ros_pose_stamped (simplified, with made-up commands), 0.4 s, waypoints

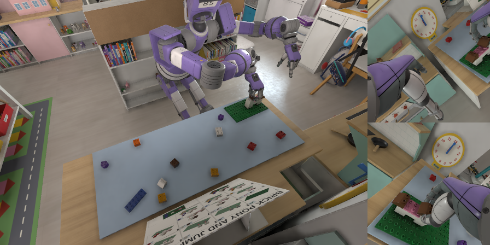R 475 72 96, 1 0 -100, 97 -26 1, 27, tips 15 25 124, 24 67 125, 7 68 125, -10 42 56. L 500 311 162, 0 0 -100, -90 43 0, 71, tips 15 12 123, 15 -104 124, 6 -44 74, -10 -41 66. Base. Camera 789 -665 753, -51 38 -77, 65 76 -5
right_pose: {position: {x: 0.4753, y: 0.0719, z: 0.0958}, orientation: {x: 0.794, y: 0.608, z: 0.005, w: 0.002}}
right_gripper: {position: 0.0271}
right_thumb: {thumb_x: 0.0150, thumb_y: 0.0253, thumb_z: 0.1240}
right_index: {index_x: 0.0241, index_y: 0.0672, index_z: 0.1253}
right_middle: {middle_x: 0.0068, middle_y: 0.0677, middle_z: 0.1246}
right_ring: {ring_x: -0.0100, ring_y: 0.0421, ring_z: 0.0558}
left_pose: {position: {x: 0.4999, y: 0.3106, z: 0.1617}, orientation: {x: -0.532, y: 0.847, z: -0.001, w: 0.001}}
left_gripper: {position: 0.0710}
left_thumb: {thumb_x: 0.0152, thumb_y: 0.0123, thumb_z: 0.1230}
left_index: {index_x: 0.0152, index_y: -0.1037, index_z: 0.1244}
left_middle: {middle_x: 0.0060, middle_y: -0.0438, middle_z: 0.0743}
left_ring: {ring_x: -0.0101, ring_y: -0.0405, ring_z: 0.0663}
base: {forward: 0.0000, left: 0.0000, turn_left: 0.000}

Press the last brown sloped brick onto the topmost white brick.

right_pose: {position: {x: 0.4744, y: 0.0688, z: 0.1107}, orientation: {x: 0.788, y: 0.615, z: 0.003, w: 0.001}}
right_gripper: {position: 0.0336}
right_thumb: {thumb_x: 0.0149, thumb_y: 0.0220, thumb_z: 0.1242}
right_index: {index_x: 0.0241, index_y: 0.0718, index_z: 0.1254}
right_middle: {middle_x: 0.0068, middle_y: 0.0712, middle_z: 0.1249}
right_ring: {ring_x: -0.0099, ring_y: 0.0422, ring_z: 0.0557}
left_pose: {position: {x: 0.5003, y: 0.3107, z: 0.1619}, orientation: {x: -0.532, y: 0.847, z: -0.001, w: 0.001}}
left_gripper: {position: 0.0712}
left_thumb: {thumb_x: 0.0150, thumb_y: 0.0120, thumb_z: 0.1231}
left_index: {index_x: 0.0151, index_y: -0.1057, index_z: 0.1242}
left_middle: {middle_x: 0.0060, middle_y: -0.0438, middle_z: 0.0742}
left_ring: {ring_x: -0.0101, ring_y: -0.0406, ring_z: 0.0662}
